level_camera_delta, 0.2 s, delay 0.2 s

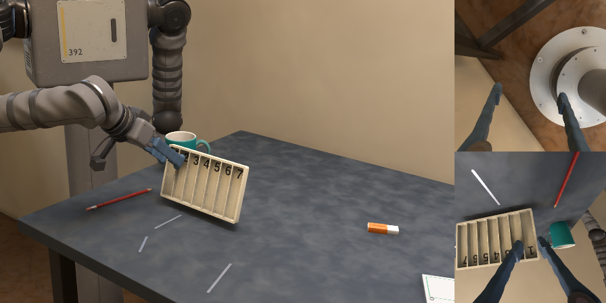R -115 434 1113, 52 65 56, -75 2 67, 33. L -146 1109 1622, 6 99 -11, -99 4 -17, 124. Camera 1393, 1 35 94, 100 -3 0

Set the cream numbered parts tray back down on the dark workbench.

R532505485465492523488
